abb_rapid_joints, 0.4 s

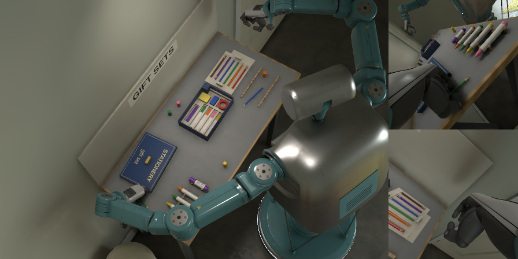R joints 120 40 -91 93 83 -65 39, 640 -145 153, -3 8 -100, 95 32 0, 5, tips 18 32 106, 18 61 108, 7 43 74. L joints 114 89 -110 59 131 -93 -112, 379 605 -4, 0 1 -100, -21 98 0, 7, tips 18 -31 106, 18 -63 107, 6 -43 74. Torso joints 150. Base. Camera -231 645 1799, 36 -19 -91, -59 -80 -7
T_ROB_R: MoveAbsJ [120.5,39.9,-91.1,92.5,82.7,-64.8,39.5], vmax, fine, tool0;
T_ROB_R: g_MoveTo 4.9;
T_ROB_R: Set_thumb [18.0,32.4,106.3];
T_ROB_R: Set_index [18.1,61.2,107.8];
T_ROB_R: Set_middle [6.5,43.5,73.8];
T_ROB_L: MoveAbsJ [114.0,89.4,-110.0,58.7,131.1,-92.6,-112.0], vmax, fine, tool0;
T_ROB_L: g_MoveTo 7.1;
T_ROB_L: Set_thumb [17.7,-31.2,106.4];
T_ROB_L: Set_index [18.0,-63.2,107.4];
T_ROB_L: Set_middle [6.5,-43.3,73.8];
Set_torso [149.9];
Set_base [0.0,0.0,0.0];

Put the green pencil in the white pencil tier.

T_ROB_R: g_MoveTo 4.8;
T_ROB_R: Set_thumb [18.1,32.3,106.4];
T_ROB_R: Set_index [18.1,61.4,108.0];
T_ROB_R: Set_middle [6.5,43.6,74.0];
T_ROB_L: g_MoveTo 0.0;
T_ROB_L: Set_thumb [17.7,-36.2,106.4];
T_ROB_L: Set_index [19.1,-55.0,107.7];
T_ROB_L: Set_middle [6.5,-43.4,73.9];
Set_base [-0.3,0.1,0.0];
